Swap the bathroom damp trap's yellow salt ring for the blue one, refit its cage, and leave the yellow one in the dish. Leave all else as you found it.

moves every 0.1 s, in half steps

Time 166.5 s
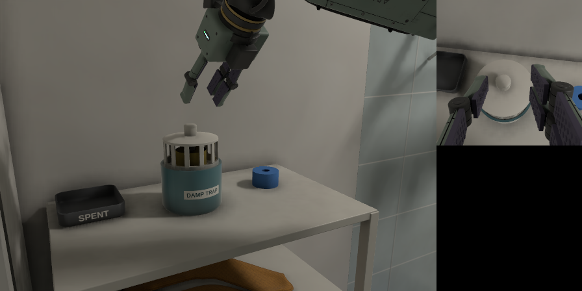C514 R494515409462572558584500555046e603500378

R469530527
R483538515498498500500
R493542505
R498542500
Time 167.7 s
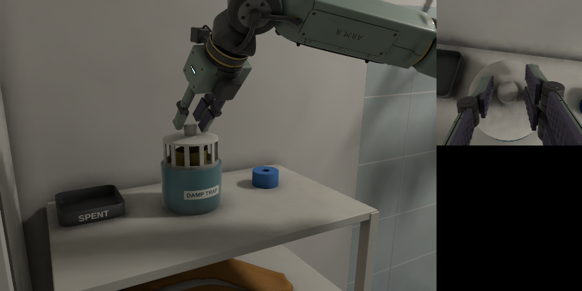C514 R490527413462573557583500556030e600507382

hold
hold
hold
R500500500500500500495
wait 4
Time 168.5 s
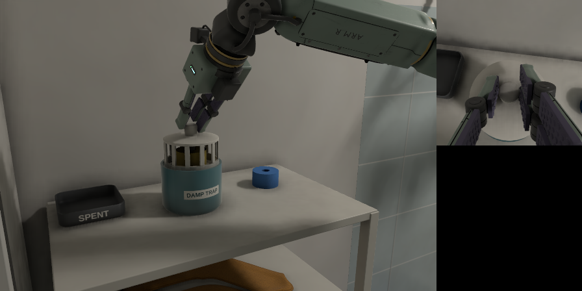C514 R489527413462573557583500556022e600507382

R500474500
R501446496
R499424482500498500500
R496420463502494500500
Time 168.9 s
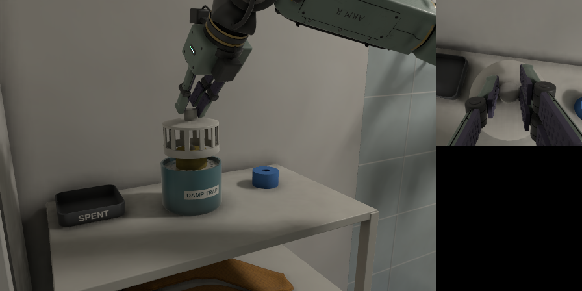C514 R489518411461573556583500556022e599502381

R493434434502488500500
R491458409500484500500
R490490401500484500500
R490516403500482500500e493504505
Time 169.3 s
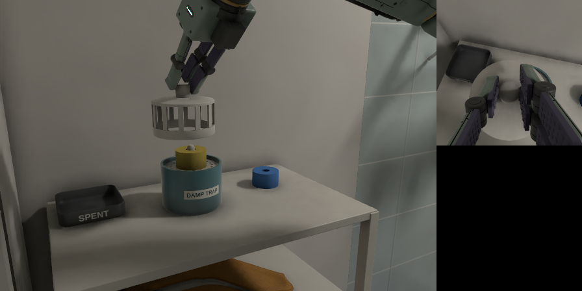C514 R488509395456572553577500564022e598497379

R491552421498486500500
R493582446498490500500
R497600471498494500500
R500604486
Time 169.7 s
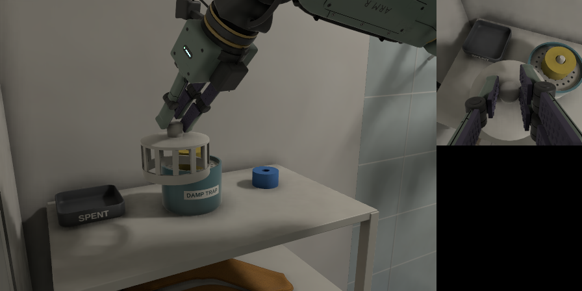C514 R486524382452572550572500570022e598502382

R501602496
R500596498
R502576500
R502550498
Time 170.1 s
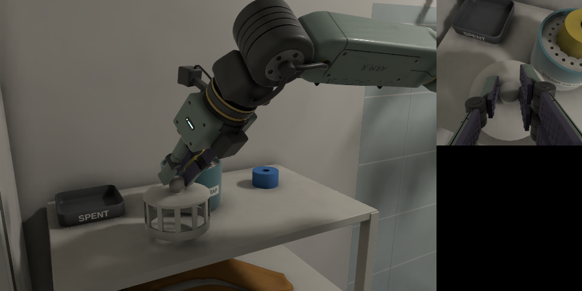C514 R486543382452573549571500570022e600509384

R502526500
R500508500
hold
hold
R500502500500500500523
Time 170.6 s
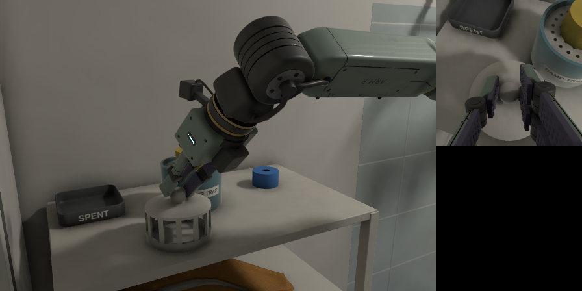C514 R486546382452572549571500570022e600511384

hold
hold
hold
hold
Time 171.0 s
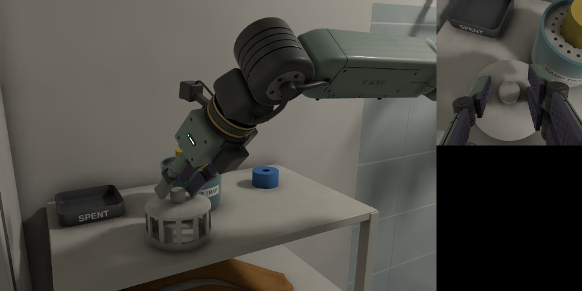C514 R486546382452572549571500570045e600511384

hold
hold
hold
R500476500
R500450502
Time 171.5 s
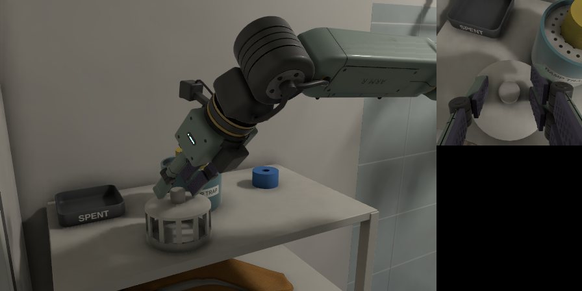C514 R486545382452573549571500570046e600510384

R502430512500502500500
R503428529500506500524
R509448558502510500500
R512470585504514503500
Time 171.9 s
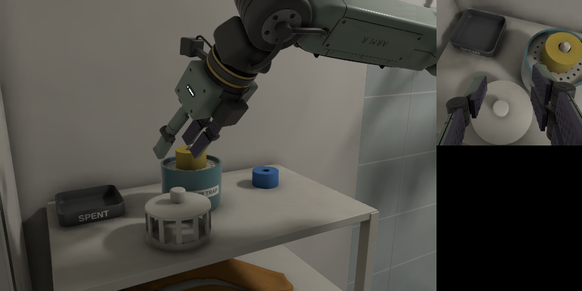C514 R487531388453572551574500567052e601506382

R514486600506518503500
R514490598506518503500
R511492579504516503500
R509494558504512503500
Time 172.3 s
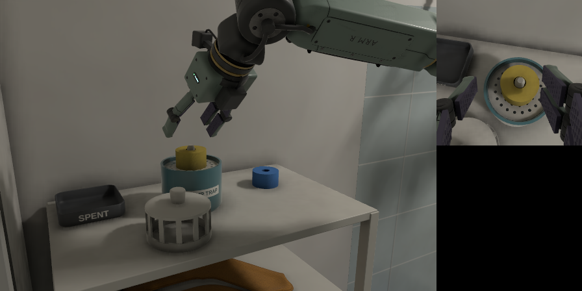C514 R490529407459570558581500558070e603507381

R505496531
hold
hold
hold
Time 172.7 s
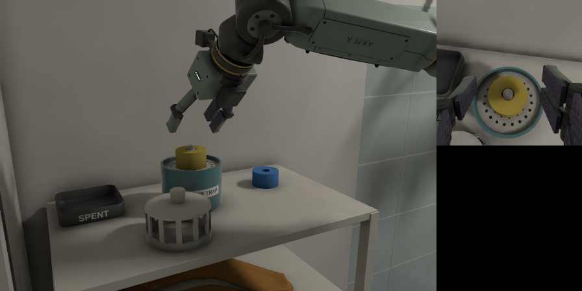C514 R491528411460569560583500556070e603507381

R495514505
R490528511
R492544509
R497552504
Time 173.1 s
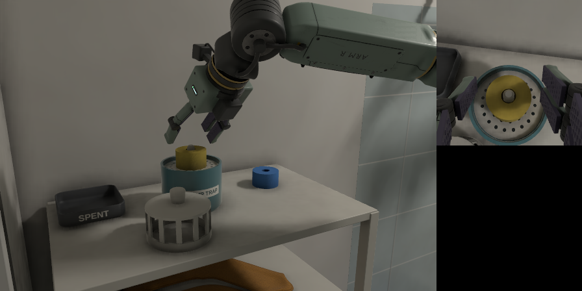C514 R489535413460569560583500556070e603509382

R500544500
R500528498
R500516498
R500506500
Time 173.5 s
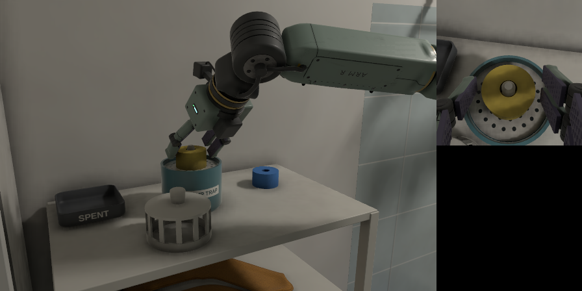C514 R490541412460569560583500556070e603512383

hold
R500500500498500500482
hold
hold
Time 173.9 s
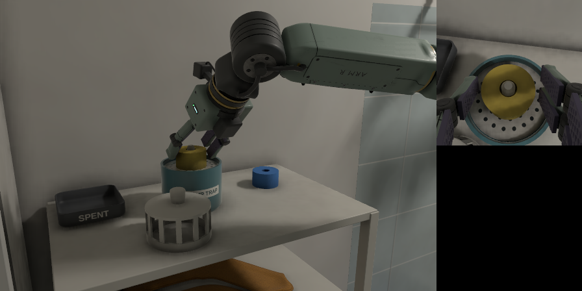C514 R490541413460570559583500556063e603513383

hold
hold
hold
hold
R500500500500500500496
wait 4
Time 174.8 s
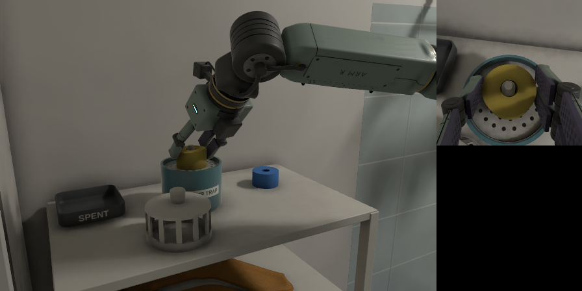C514 R490541413460570559583500556055e603513383

R500474500
R500448500
R500432500
R498430500
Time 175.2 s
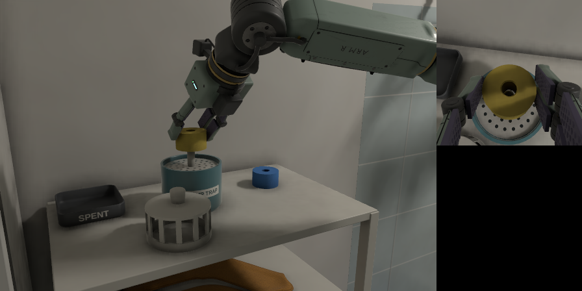C514 R490530413460570559583500556055e603509382

R486436500502498500500
R470452497502496500500
R446492493502492500500
R425528489500488502500
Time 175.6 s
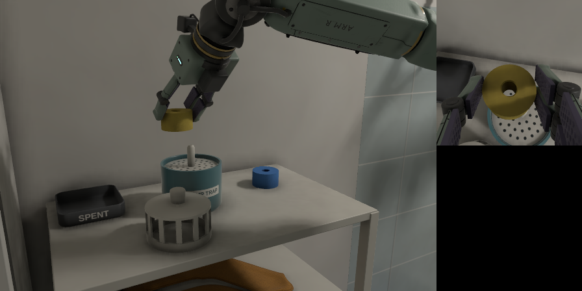C514 R481524411457569558580500560055e597503383

R411552489500484502500e434526533
R409556489500484500500
R407558488502484500500
R407556486502484502500
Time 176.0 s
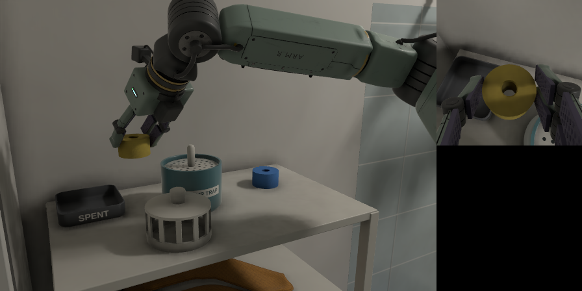C514 R462536409451569553573499568055e582508389

R405558486500484502500
R409556487500484500500
R427546490500486500500
R444534493500490502500
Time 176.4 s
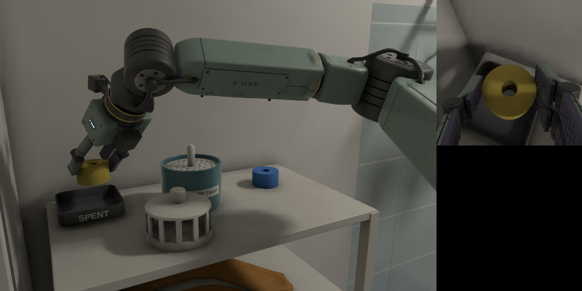C514 R445546407446570547566500575055e568513393

R470520497
hold
hold
hold
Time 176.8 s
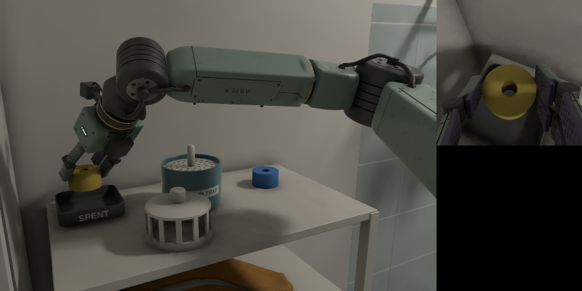C514 R442548407445569547565500576055e565515394

hold
R498514500
R498528500
R498538500
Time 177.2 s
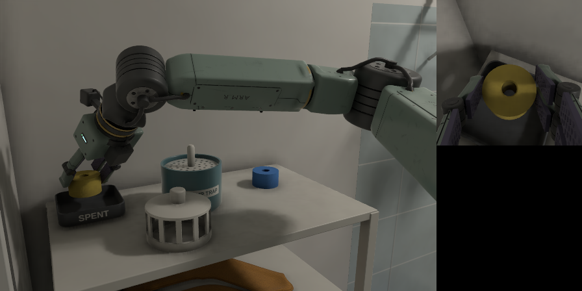C514 R442552407445569547565500576055e564517394

R500540500
R500534500
R500524500
R500514500
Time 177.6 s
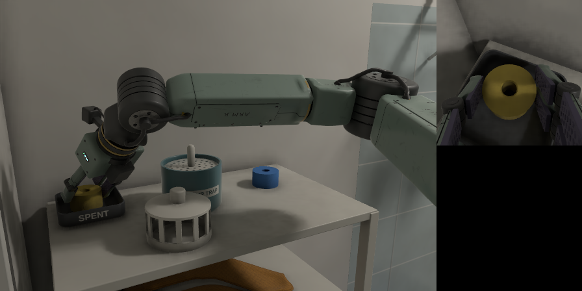C514 R442558407445569547565500576055e565520395

hold
hold
R502500500500500500510
hold
R500500500
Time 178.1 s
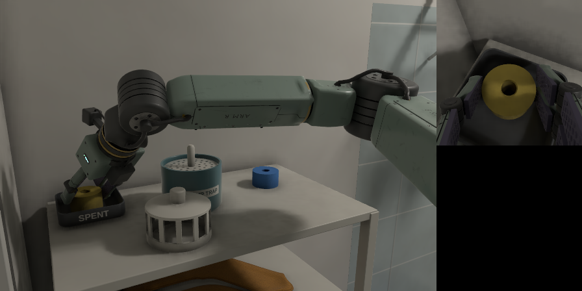C514 R442558407445569547565500576060e565521395

hold
hold
hold
R500474500
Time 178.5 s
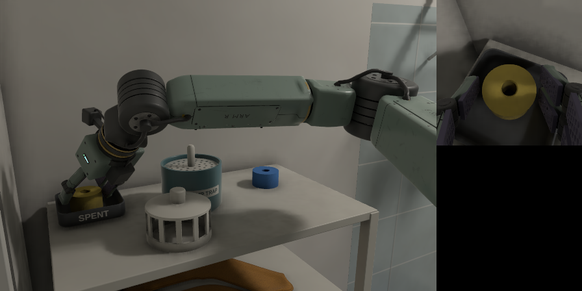C514 R442558407445569547565500576065e565521395

R502444500
R508414503
R517408507500502500505
R544422515500510500500
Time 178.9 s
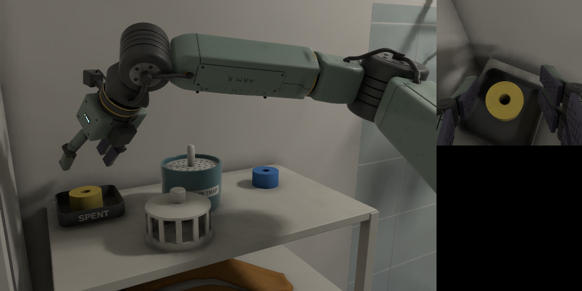C514 R444541408446569548566500575067e566513393

R571450526500516500500
R594474534500520500500
R602492535498520498500
R603500538498522498500
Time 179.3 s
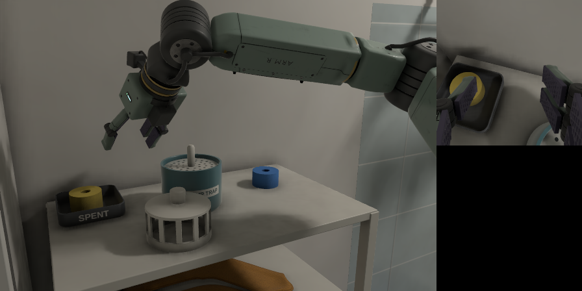C514 R464536414453570554576500565070e579510391

R603500538498522500500
R605502538500522500500
R605502538500522498500
R602500535498522498500
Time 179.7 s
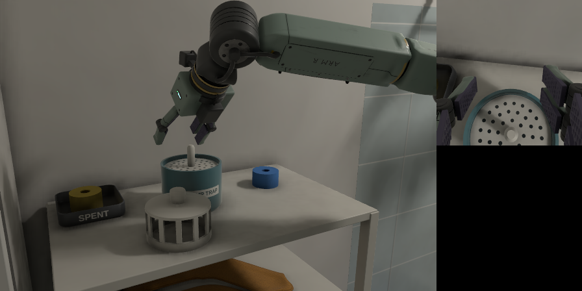C514 R486536422462570561585500552070e596511386

R602500535498520500500
R603500538500520500500
R605500538500522498500
R603500538498522498500
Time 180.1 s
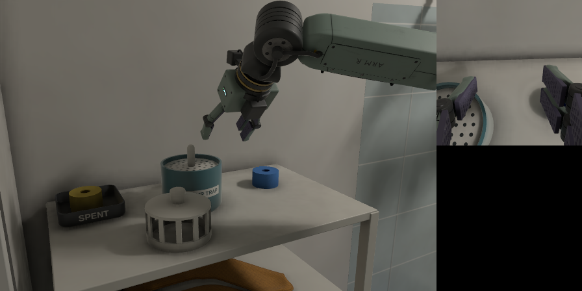C514 R508536429472570566592500539070e611513378

R600504535498522498500
R592520534500520500500
R583540528500518500500
R552552517
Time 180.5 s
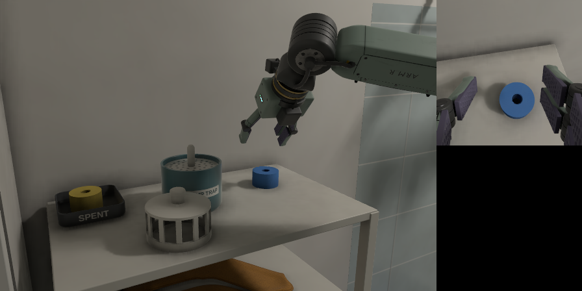C514 R526542436481571568596501527070e622517370

R523552508500506498500
R506532503
R500512500
hold
hold
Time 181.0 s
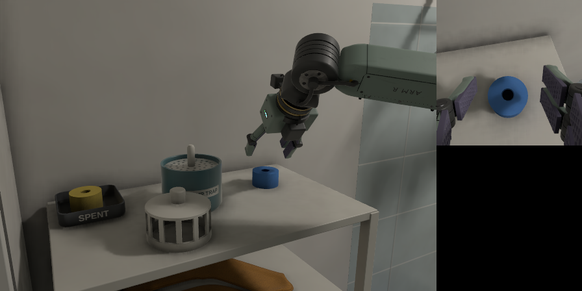C514 R528547436482570569597500525070e624520369

R497514506
R496530512
R496546510e499518504
R497550504e504518501
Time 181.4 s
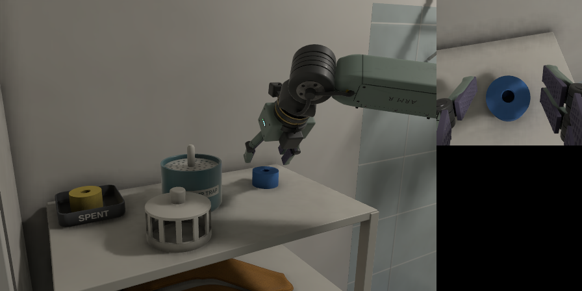C514 R527553438482571569597500525070e624523370

R500542498
R500530498
R500514500
hold
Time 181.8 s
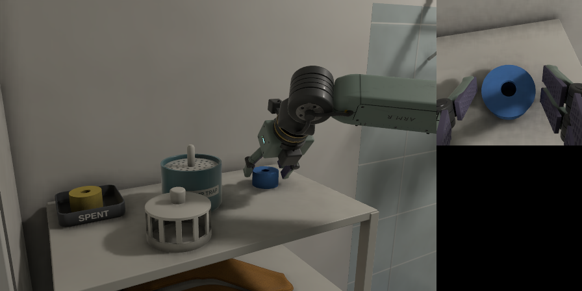C514 R527559438482571569597500525070e624525370

R500500500
R500500500500500500482
hold
hold
hold
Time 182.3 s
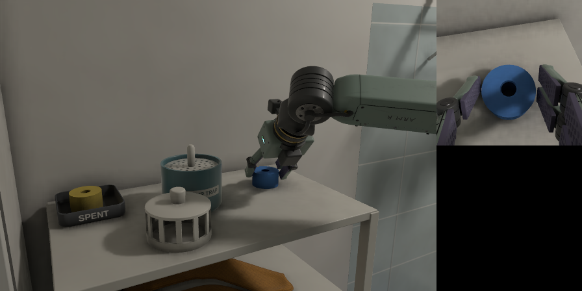C514 R527559438482571569597500525058e624525370

hold
hold
hold
R500500500500500500495
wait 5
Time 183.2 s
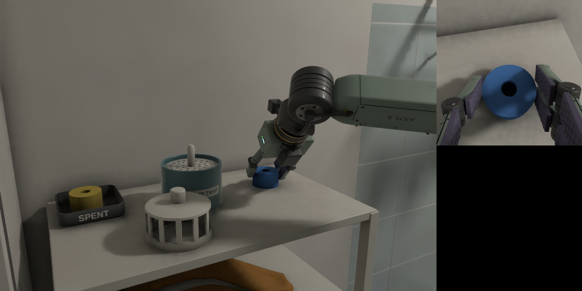C514 R527559438482571569597500525055e624525370

hold
hold
R498474498
R493446495500498500500
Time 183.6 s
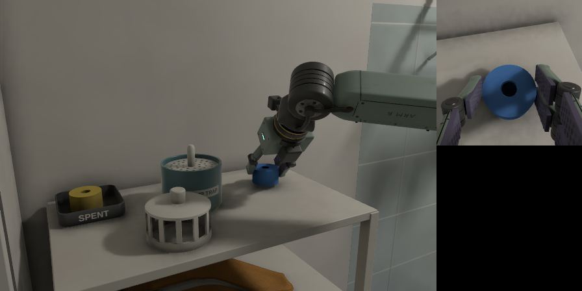C514 R526556437482571569597500525055e624525370

R478424484500494500500
R460416473500490500500
R441424462500486500500
R431436454500482500500
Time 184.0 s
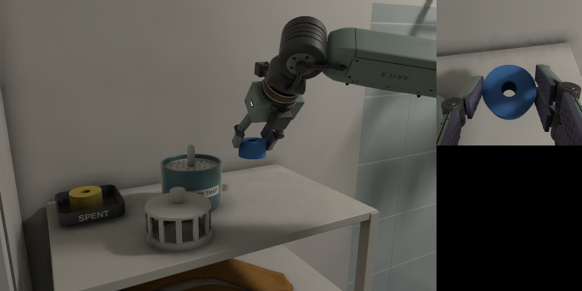C514 R517540431477571567594500533055e620516372

R425442449500480500500
R425444449500480500500
R425444449500480500500
R425446451500480502500
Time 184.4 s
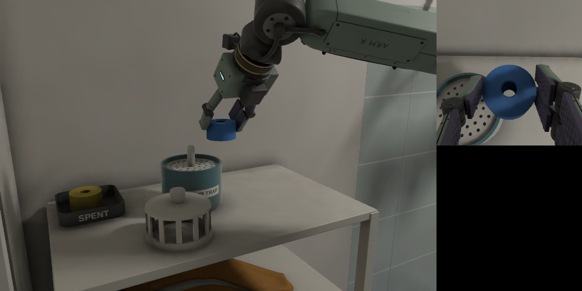C514 R501528420468571563589500546055e610508377

R429456452500480502500
R438470457500482500500
R458500471500488500500
R478524486
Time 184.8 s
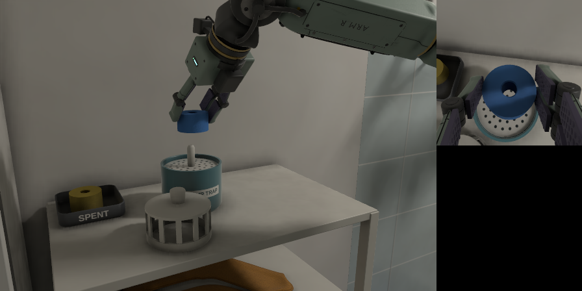C514 R490525413461571559583500556055e602504381

R493524495
hold
hold
R500500500
R500504500
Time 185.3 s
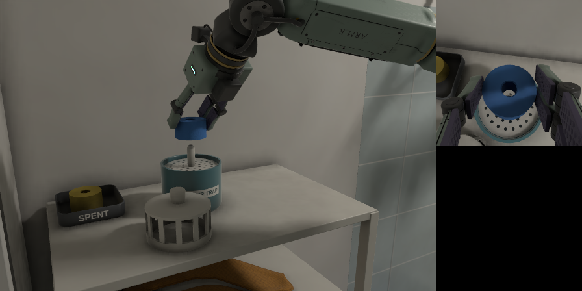C514 R489527413461571559583500556055e601505381

R500520500
R500538500
R500548500
R500548500
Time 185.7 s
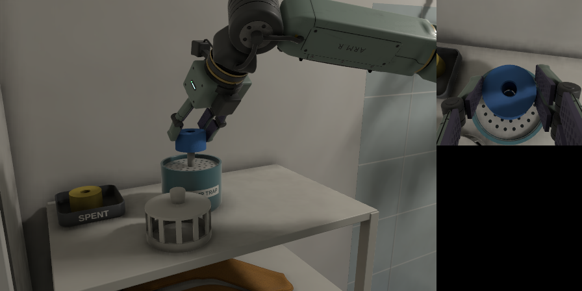C514 R489534413461571559583500556055e602508382

R500542500
R502532500
R502518498
hold
